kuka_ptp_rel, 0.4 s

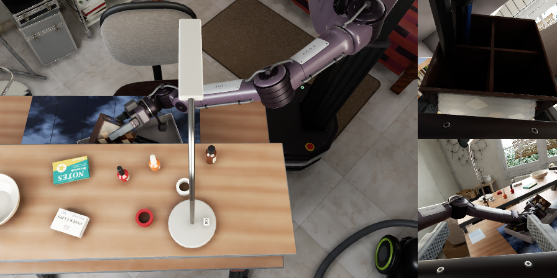R joints 26 35 3 144 -65 6 -81, 369 -10 1172, 27 96 -7, 93 -28 -23, 110. L joints 75 38 -113 56 12 -56 70, 778 444 882, 80 59 -11, -38 63 68, 100. Torso joints 660. Camera 505 902 1800, -3 -43 -90, -100 -2 4

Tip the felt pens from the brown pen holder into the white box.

R: PTP_REL {A1 0.01, A2 0.00, A3 0.01, A4 0.11, A5 0.00, A6 -0.04, A7 0.09}
L: PTP_REL {A1 -0.86, A2 -8.42, A3 4.21, A4 -13.87, A5 -3.52, A6 5.53, A7 0.03}
L: GRIP(89.9)
